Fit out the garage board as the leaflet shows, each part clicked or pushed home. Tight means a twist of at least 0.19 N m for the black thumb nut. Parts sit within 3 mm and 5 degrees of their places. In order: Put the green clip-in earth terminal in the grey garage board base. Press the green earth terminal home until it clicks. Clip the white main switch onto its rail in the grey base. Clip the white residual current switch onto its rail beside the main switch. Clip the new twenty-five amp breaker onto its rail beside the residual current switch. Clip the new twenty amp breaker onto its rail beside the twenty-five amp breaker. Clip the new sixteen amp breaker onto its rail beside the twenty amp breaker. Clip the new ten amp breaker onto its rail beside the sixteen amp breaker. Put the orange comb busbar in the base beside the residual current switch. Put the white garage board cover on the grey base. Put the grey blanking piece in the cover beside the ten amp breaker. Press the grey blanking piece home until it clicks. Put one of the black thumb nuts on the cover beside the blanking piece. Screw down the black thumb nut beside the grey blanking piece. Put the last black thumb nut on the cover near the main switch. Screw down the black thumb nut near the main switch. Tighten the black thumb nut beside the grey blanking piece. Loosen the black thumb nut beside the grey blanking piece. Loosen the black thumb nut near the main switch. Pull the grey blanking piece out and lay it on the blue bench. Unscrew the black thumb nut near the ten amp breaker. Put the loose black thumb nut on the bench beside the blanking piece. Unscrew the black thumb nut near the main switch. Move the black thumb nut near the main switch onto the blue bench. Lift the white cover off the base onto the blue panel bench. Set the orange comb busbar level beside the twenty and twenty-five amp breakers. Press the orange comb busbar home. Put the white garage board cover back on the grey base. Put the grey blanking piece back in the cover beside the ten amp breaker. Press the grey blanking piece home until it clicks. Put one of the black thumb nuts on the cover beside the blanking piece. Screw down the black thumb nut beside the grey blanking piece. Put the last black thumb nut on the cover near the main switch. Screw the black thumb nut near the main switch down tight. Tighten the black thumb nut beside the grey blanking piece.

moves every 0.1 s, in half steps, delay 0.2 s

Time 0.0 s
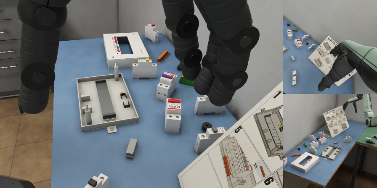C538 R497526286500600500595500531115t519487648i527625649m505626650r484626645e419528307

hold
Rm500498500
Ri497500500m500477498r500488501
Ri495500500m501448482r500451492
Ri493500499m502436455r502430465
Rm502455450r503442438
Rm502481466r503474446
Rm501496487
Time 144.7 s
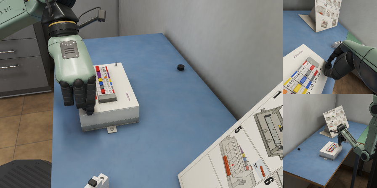C538 R469591356500600500535500406015t514531649i527577651m508554585r487551575e373562392

Rt500510500i501491499
Rt507510500i494489498
Rt509510499i493489497
Rt510506500i495493498
Rt510505499i495493497
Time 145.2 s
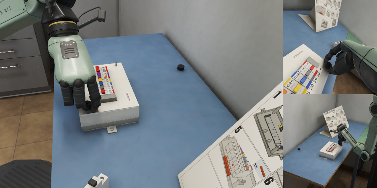C538 R469591356500600500535500406000t504543649i536566650m508554585r487551575e373562392

Rt511505499i494493497
Rt512506498i494493496
Rt512507498i493493496
Rt513508497i494492496
Rt513510497i494491497
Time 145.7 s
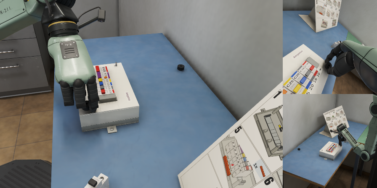C538 R469591356500600500535500406005t509538649i530570651m508554585r487551575e373562392

Rt511511497i496490497
Rt509512497
Rt503499500i498501500
Rt502496500i499504500
Rt501496500
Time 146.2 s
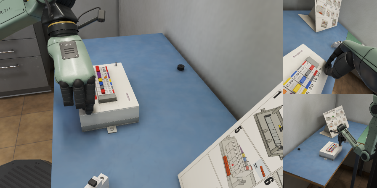C538 R468591356500600500535500406010t519535649i521574651m508554585r487551575e373562392

Rt494498499i505502499
Rt487502500i512498500
Rt483507500i516494500
Rt488510500i512491500
Rt496510499i504491499
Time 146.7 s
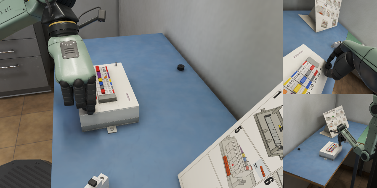C538 R469591356500600500535500406014t510532649i530577651m508554585r487551575e373562392

Rt505511499i497490498
Rt509511499i493489497
Rt510506500i494492498
Rt510506500i495493498
Rt510505499i495493497
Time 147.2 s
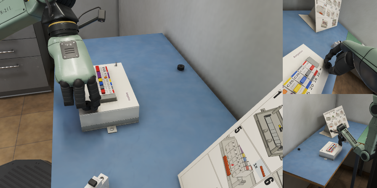C538 R469591356500600500535500406000t504542649i535567650m508554585r487551575e373562392

Rt511506498i494493496
Rt512507498i493493496
Rt513508497i493492496
Rt513509497i494491496
Rt512511497i495490497
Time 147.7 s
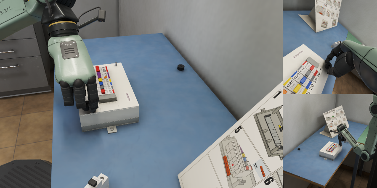C538 R469591356500600500535500406006t510537649i529571651m508554585r487551575e373562392

Rt510512497
Rt505500500i498501500
R501500502t502497500i499503500
Rt501496500i500504500
Rt497497500i503503500
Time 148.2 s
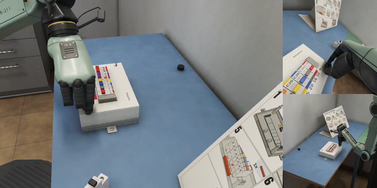C538 R468591356500600500535500406012t520534649i521575651m508554585r487551575e373562392

Rt489500500i510500500
Rt483505500i514495500
Rt484509499i514491499
Rt492510499i507491499
Rt502510499i499490498
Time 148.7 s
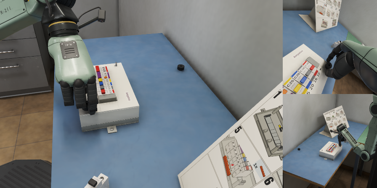C538 R469591356500600500535500406012t507533649i533575651m508554585r487551575e373562392

Rt508511500i494489498
Rt510510499i494489497
Rt510506500i495493498
Rt511506499i495493497
Rt511506499i494493497
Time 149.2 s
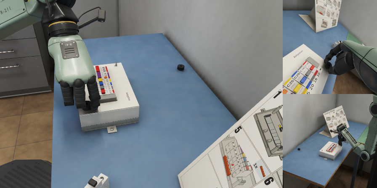C538 R469591356500600500535500406000t505542649i536566651m508554585r487551575e373562392

Rt512506498i493493496
Rt513507498i493493496
Rt513509497i493492496
Rt512510497i494490497
Rt510511497
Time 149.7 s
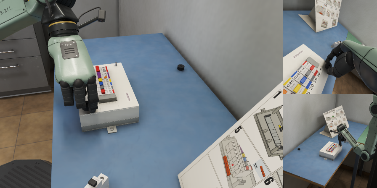C538 R469591356500600500535500406007t512536649i528572651m508554585r487551575e373562392

Rt508512497i499489497
Rt503498500i499502500
Rt502495499i499505499
Rt499496499i500504499
Rt492498500i506501500
